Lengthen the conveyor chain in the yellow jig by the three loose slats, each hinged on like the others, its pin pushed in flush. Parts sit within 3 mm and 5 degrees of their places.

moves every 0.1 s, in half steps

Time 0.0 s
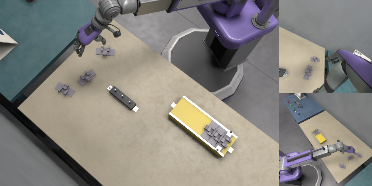C571 R452795403500600500411500454093t515490622i521603619m504605623r487605619l472601598e497752429

R501498502
Rm500499500
Ri498500500m500485501r500493502l500498501
Ri496500500m500461494r500464501l501481507
Ri495500500m501443477r501442485l504457503
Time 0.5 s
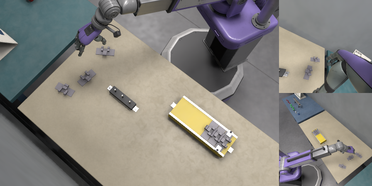C571 R452795403500600500411500454085t515490622i518603619m504576621r487581623l472589604e497752429

Rm502450466r503440464l509440482
Rm502472471r504463462l509453467
Rr503485473
Rm501497494r501498490l502495488
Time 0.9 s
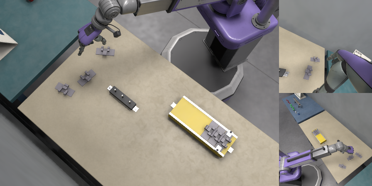C571 R452795403500600500411500454065t515490622i516603619m506537588r491532582l481533575e497752429

Rm500499498r500499495l502499498
R501494502l501499498
R501482502r500499497e500484500
R501464502e500466500
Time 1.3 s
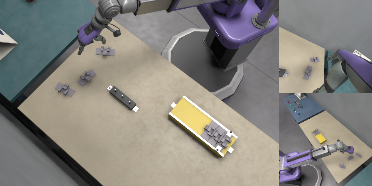C571 R452793403500600500411500454065t515490622i516603619m506536587r491531579l481532572e497751429

R502450504l501500498e500452500
R502446504e500448500
R501446502e500448500
R501450502e500452500
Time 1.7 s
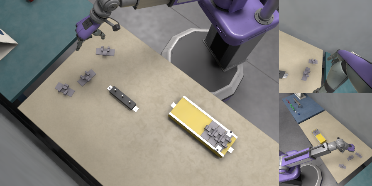C571 R452782403500600500411500454065t515490622i516603619m506536587r491531578l481532571e497741429

R501458502e500460500
R501464502e500466500
R501470502e500470500
R501462502e502462499
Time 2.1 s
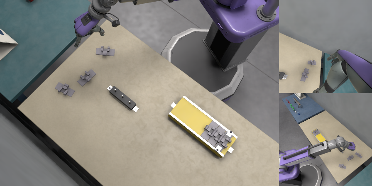C571 R452775403500600500411500454065t515490622i516603619m506536587r491531578l481532571e497734429

R501462502e500462500
R501470502e500470500
hold
hold
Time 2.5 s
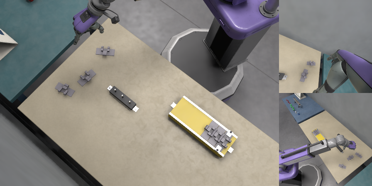C571 R452771403500600500411500454065t515490622i516603619m506536587r491531578l481532571e497728429

hold
hold
hold
R502498504
B502494500
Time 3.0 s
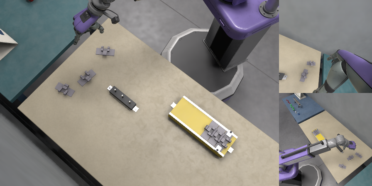C571 R452771403500600500411500454065t515490622i516603619m506536587r491531578l481532571e497728429

B507482500
B513467500
B518454500
B521447500
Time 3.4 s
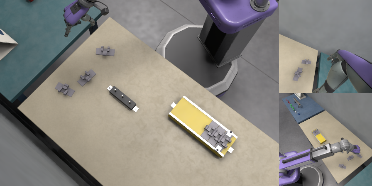C571 R440771414500600500411500454065t515490622i516603619m506536587r491531578l481532571e487728438

B521446501
B520450501
B516459500
B510474500
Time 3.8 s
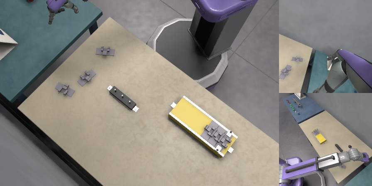C571 R425771427500600500411500454065t515490622i516603619m506536587r491531578l481532571e471728452

hold
hold
hold
hold
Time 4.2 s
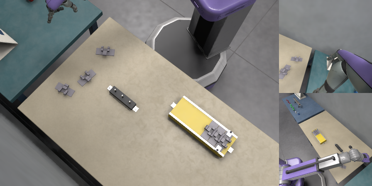C571 R425771427500600500411500454065t515490622i516603619m506536587r491531578l481532571e469728454

hold
hold
hold
R505516493500496500500t500502500i500498501
R510538484500494500500t500506500i499495501
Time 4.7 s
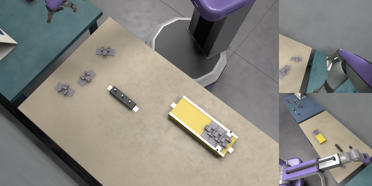C571 R425772427500600500412500453064t515490622i516603619m506536587r491531578l481532571e469729453

R516566470500490500500t500509500i499493502
R521584461498488501500t500510500i500491502
R523598453498488501500t500509499i500492502
R524604450498490501500t500510492i500492497
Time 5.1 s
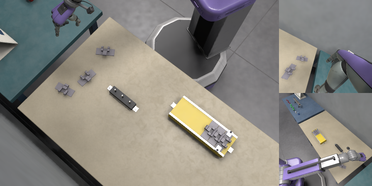C571 R428788419500600500415500447048t515502622i515593621m506536587r491531578l481532571e471743449

R526604449498490501500t500511487i500491491
R526606449498490501500t501510487i501490486
R524604450498490501500t501509491i501490487
R524604450500490500500t501509494i501490492
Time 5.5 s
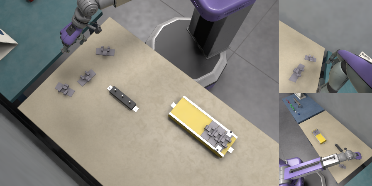C571 R433809408500600500419499441028t516516608i516580609m506536587r491531578l481532571e475761441

R524606450500490500500t501510496i501490496
R523604453498490501500t501505499i501496499
R524604454498488501500t501507498i501495498m500499498r500499498l501500499
R522600458498488501500t500499500i500499500m500500499r500500499l501500500
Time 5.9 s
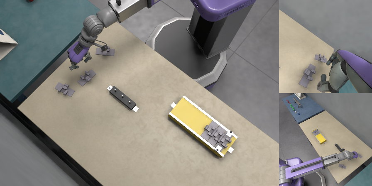C571 R437831398500600500424499435014t517525604i517572605m506536587r491531578l481532570e477779434

R517582467498488501500t500502500i500497501m500500501r500500501
R512558479498490501500t500504499i501494499m500500499r500500499l501500500
R505534493498492501500t501514495i503485493m500499496r500499496l501499497
R504518498t501500500i499500500m500500501r499500500l500500501
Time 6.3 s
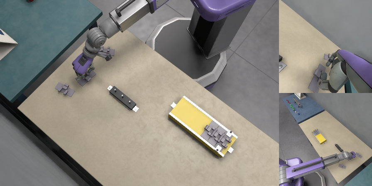C571 R440845393499600499429499430004t518531603i519563603m506536585r491531577l482532569e477790430

R501506502500498500500t500496501i499505502m500501502r500500501
R501500502
hold
hold
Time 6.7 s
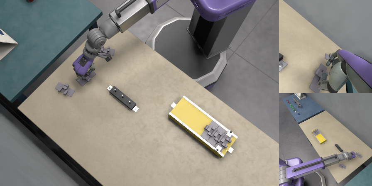C571 R440846393499600499429499429010t518527603i518568605m506537587r491531578l481532571e477791430

hold
hold
hold
R500496504
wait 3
R502512504
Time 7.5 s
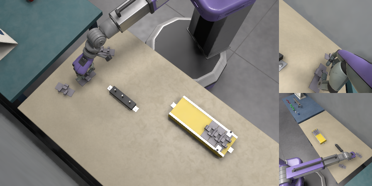C571 R440846393499600499429499429010t518527603i518568605m506537587r492531578l481532571e477791430

R502528504
R502540504498498501500
R499542503
R499536503
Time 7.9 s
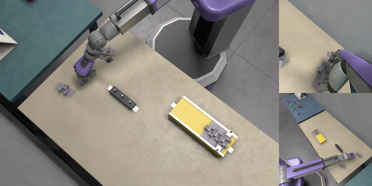C571 R440853393499600498430498429010t518527603i518568605m506537587r492531578l481532571e477797431

R499524503
R501514502
R501508502
hold
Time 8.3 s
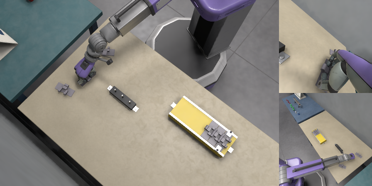C571 R440857393499600498430498429010t518527603i518568605m506537587r491531578l481532571e477801431

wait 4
R501500502i499501501
R501502502
hold
R501502502
hold
Ri499501502
hold
hold
Rt500503500i500497500
Rt500505501i501495500
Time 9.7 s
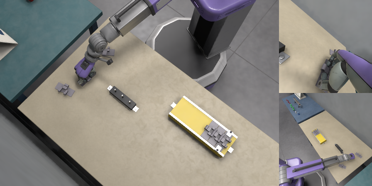C571 R440857393498600498430497429008t518528604i518567605m506537587r491531578l481532571e477801431

hold
Rt500502500i501495499
Rt500497500i500495499
Rt500499499i500499499
Rt500502499i500498499m500499497r500500497l501500498
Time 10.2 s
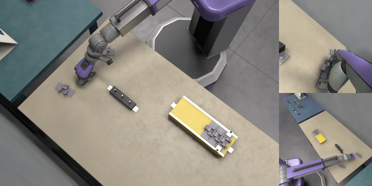C571 R440857393499600498430498429005t517529603i519561604m506536587r492531578l481532571e477801431

Rt500504499m500498496r500499496l502499496
Rt500504499i500497499m500498496r500499496
Rm500498496r500499496l502500496
Ri501496499m500498496r500499496l502500496
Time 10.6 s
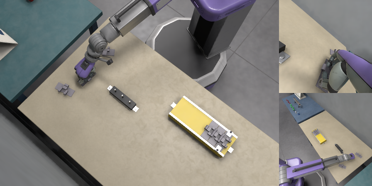C571 R440857393499600498430498429002t517532604i518562604m506534581r492530573l483531565e477801431

Rm500499496r500499496l502500496
Rm500499496r500499496l501499496
R501500502m500499496r500499496l500500497
R501490502m500499496r500499496
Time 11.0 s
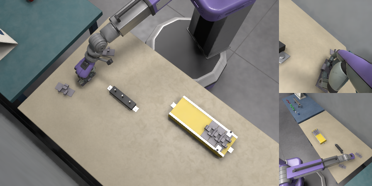C571 R440857393499600498430498429001t518532604i519562604m507533576r492529569l483531560e477801431

R504476500502498499500
R517460494506486504500m500500497r500500497l501500499
R537450484510472506500
R556444474515458508500
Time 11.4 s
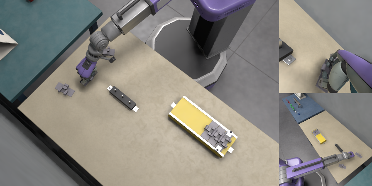C571 R444849391496600503439500420001t518532604i519562605m507532573r492528567l483531559e479795429

R573448468520448508500
R585452464521442507500
R592456461521440507500
R598458460519440506500
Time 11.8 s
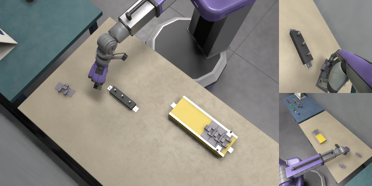C571 R461840384486598514474511404001t518532604i519562605m507533573r492528567l483531559e488785422

R606460456518438505500
R608464457515440504500
R609468455513438504500
R610472456513440504500
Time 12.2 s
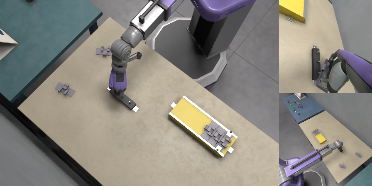C571 R481834374475595517515521403001t518532604i519562605m507533573r492528567l483531559e501778413

R612476456513438503500
R612478456513438503500
R612482456512438501500
R610486456512440501500
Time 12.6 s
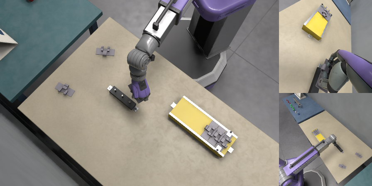C571 R503830365466593513552530420001t518532604i519562605m507533573r492528567l483531559e514773402

R610490456511438499500
R610494456510438497500
R608496457510436497500
R607500458510436497500
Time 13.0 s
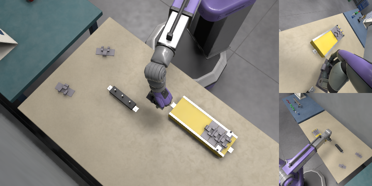C571 R525829356462592504580535452001t518532604i519562605m507533573r492528567l483531559e527771389

R605504459511438495500
R598508460511438495500
R598510460512438492500
R593512463512438492500
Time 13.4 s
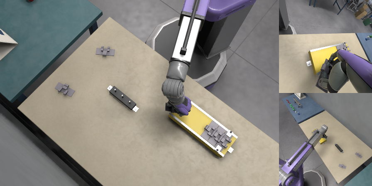C571 R544830347465594496594534492001t518532604i519562605m507533573r492528567l483531559e540772374

R587516464513438489500
R581518466513438487500
R573520468515440486500
R566522472514442484500
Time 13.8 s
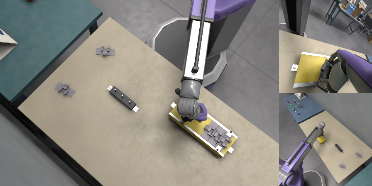C571 R560834340476597492590525535001t518532604i519562605m507533573r492528567l483531559e552776358

R556526474515442481500
R546526480516444479500
R532524484517448476500
R520520490514460479500
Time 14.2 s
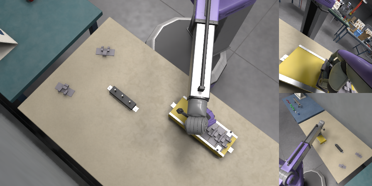C571 R569840336493600497573507568001t518532604i519562605m507533573r492528567l483531559e558784343

R508514494510472484500
R502506499506484490500
R498504501504492494500
hold
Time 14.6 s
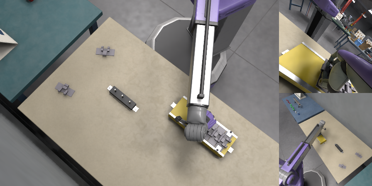C571 R570842335500600500566500575001t518532604i519562605m507533573r492528567l483531559e558788337

hold
R501498502500500500500
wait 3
R500506500499502503500
R504516498496504506500
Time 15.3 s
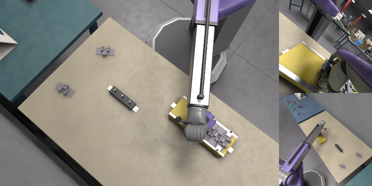C571 R570843335499600500566501575001t518532604i519562605m507533573r492528567l483531559e558789337

R506520499496504506500
R507516501497504504500
R505510502
R504504504500500500500
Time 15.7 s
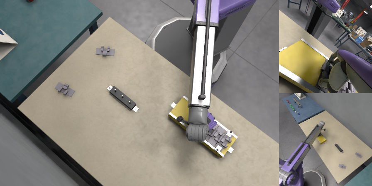C571 R571846335497600499568503573001t518532604i519562605m507533573r492528567l483531559e560791337

R503500505502500499500
R502498504504500498500
hold
R502498504502500499500
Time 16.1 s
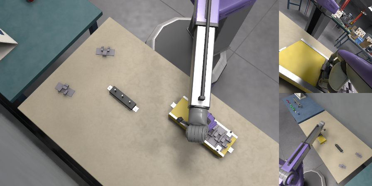C571 R572847335497600501568501574001t518531604i519562605m507532573r492528567l483531559e560792337

R502498504501500497500
R501500502503500496500
hold
R501498502502500499500
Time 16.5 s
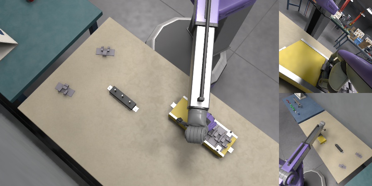C571 R572847335499600502568499574001t518531604i519562605m507532573r492528567l483531559e559793336

R503498501502500499500
R504500498
R507500496
R509498496
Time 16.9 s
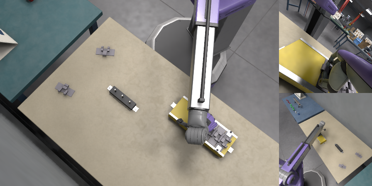C571 R572847334499600503568498574001t518532604i519562605m507532573r492528567l483531559e559793335

R508498494
R507498496
R504498498
hold
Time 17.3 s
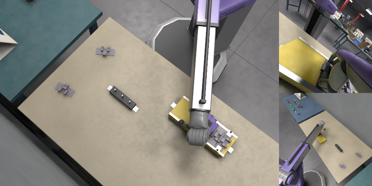C571 R574847333499600503568498574001t518532604i519562605m507532573r492528567l483531559e560793334

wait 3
Rt500501500i500498499
Rt501500500i500499500r500500501
Rt500499500i500501500r500500501
Rr500500499
Rt500498500i500501500r500500499
Rt500498500i500501500
Rt500495500i500505500
Rt500497500
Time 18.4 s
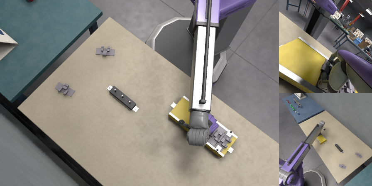C571 R574847333499600503568498574006t518528604i519565605m507532573r492528567l484531559e561793334

Rt500499500i499505501
hold
hold
hold
R501480502i500501501
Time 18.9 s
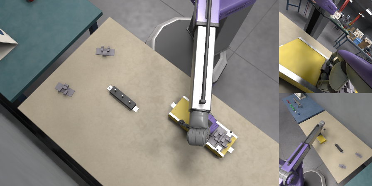C571 R574847333499600503568498574009t518527604i518569605m507532573r492528567l484531559e560793334

R499462503498504501500i500500501
R490454507490516512500m500501504r500501503l500500502
R479462512481532525500i500499500m500502508r499501506l500499505
R473472518476542532500i500499499m500503509r499501506l499501508
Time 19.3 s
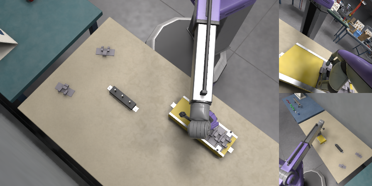C571 R571839334488599496577512562009t518527604i518569606m507534578r492529572l483530562e560785339

R469480518474546533500m500502508r499502506l499501506
R464488518473546531500m500502506r500501503l500501504
R460490518472546529500r500501503
R453490521471548528500m500501502l500501502
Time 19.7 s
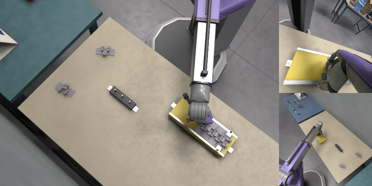C571 R562837337464592486587538531010t518527604i518568605m507536586r492531577l483531567e560778355

R446492522470550526500l500501503
R441496525470550526500l500501503
R436498525470550526500l500501502
R432500525470550524500
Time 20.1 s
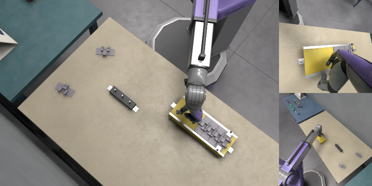C571 R550836341444581485583556491010t518527604i518568605m507536586r492531578l482532570e559777371

R428502527468550525500
R427504528467548523500m500500501
R424504527466548521500l500500501
R419508527466548521500
